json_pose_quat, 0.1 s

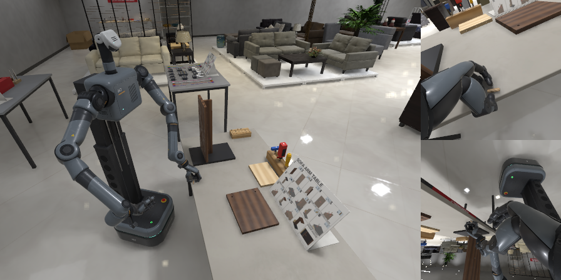R 404 -371 882, 47 88 7, -33 26 -91, 45, tips 17 16 123, 26 78 124, 6 77 124, -15 78 121. L 514 -31 718, 7 -34 -94, -87 -48 11, 7, tips 17 -30 107, 25 -63 108, 6 -44 75, -13 -40 67. Base. Camera 929 -1043 1799, -23 80 -56, 96 26 -1
{"right": {"position": [0.404, -0.371, 0.882], "rotation": [0.733, -0.609, 0.303, -0.024], "gripper": 0.045, "thumb": [0.017, 0.016, 0.123], "index": [0.026, 0.078, 0.124], "middle": [0.006, 0.077, 0.124], "ring": [-0.015, 0.078, 0.121]}, "left": {"position": [0.514, -0.031, 0.718], "rotation": [0.129, 0.853, -0.493, 0.116], "gripper": 0.007, "thumb": [0.017, -0.030, 0.107], "index": [0.025, -0.063, 0.108], "middle": [0.006, -0.044, 0.075], "ring": [-0.013, -0.040, 0.067]}, "base": [0.000, 0.000, 0.000]}

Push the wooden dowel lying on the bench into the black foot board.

{"right": {"gripper": 0.046, "thumb": [0.017, 0.015, 0.123]}, "left": {"position": [0.513, -0.031, 0.717], "rotation": [0.130, 0.853, -0.492, 0.115], "gripper": 0.002, "thumb": [0.017, -0.035, 0.107], "index": [0.024, -0.059, 0.109]}}
